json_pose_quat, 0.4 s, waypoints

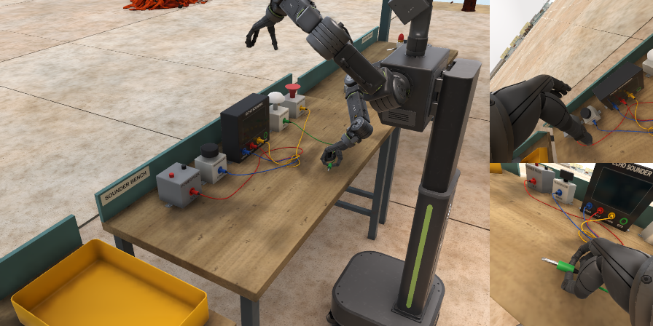R 298 80 32, -6 41 -91, 99 14 0, 4, tips 15 27 90, 16 49 92, 5 38 53, -8 34 48, -18 34 44. L 528 213 535, 0 0 -100, -100 0 0, 81, tips 13 10 103, 18 -89 104, 3 -90 105, -11 -90 102, -24 -88 86. Base. Camera -290 1558 973, 49 -71 -50, -84 -55 -3
{"right": {"position": [0.298, 0.080, 0.032], "rotation": [0.160, -0.640, -0.739, -0.137], "gripper": 0.004, "thumb": [0.015, 0.027, 0.090], "index": [0.016, 0.049, 0.092], "middle": [0.005, 0.038, 0.053], "ring": [-0.008, 0.034, 0.048], "little": [-0.018, 0.034, 0.044]}, "left": {"position": [0.528, 0.213, 0.535], "rotation": [0.001, 0.707, -0.707, 0.000], "gripper": 0.081, "thumb": [0.013, 0.010, 0.103], "index": [0.018, -0.089, 0.104], "middle": [0.003, -0.090, 0.105], "ring": [-0.011, -0.090, 0.102], "little": [-0.024, -0.088, 0.086]}, "base": [0.000, 0.000, 0.000]}

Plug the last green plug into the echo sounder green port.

{"right": {"position": [0.331, 0.068, 0.068], "rotation": [0.165, -0.658, -0.723, -0.134], "gripper": 0.000, "thumb": [0.015, 0.035, 0.086], "index": [0.017, 0.040, 0.087], "middle": [0.005, 0.037, 0.053], "ring": [-0.008, 0.035, 0.048], "little": [-0.018, 0.035, 0.043]}}
